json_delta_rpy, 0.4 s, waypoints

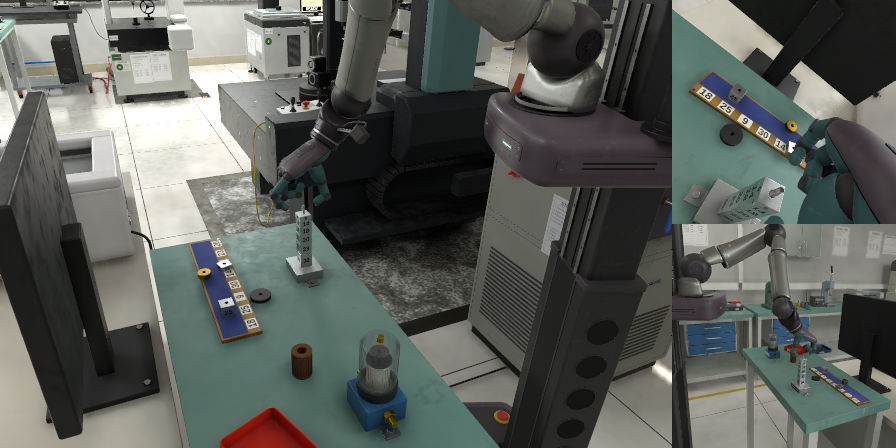R 494 -63 1001, -1 0 -100, 93 36 -1, 33, tips 16 14 109, 15 80 110, 6 44 74, -10 41 65, -21 39 59. Base. Camera 455 854 1455, -3 -88 -47, -100 3 1

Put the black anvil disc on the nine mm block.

{"arm": {"position": {"x": 32.4, "y": 39.3, "z": 60.0}, "rotation": {"roll": -0.1, "pitch": -0.1, "yaw": -19.9}, "thumb": {"thumb_x": -0.1, "thumb_y": -0.2, "thumb_z": 0.0}, "index": {"index_x": -0.2, "index_y": 0.2, "index_z": 0.0}, "middle": {"middle_x": 0.0, "middle_y": 0.0, "middle_z": 0.2}, "ring": {"ring_x": 0.0, "ring_y": -0.1, "ring_z": 0.6}, "little": {"little_x": 0.5, "little_y": 0.0, "little_z": 0.7}}, "base": {"forward": -0.6, "left": 0.1, "turn_left": 0.0}}
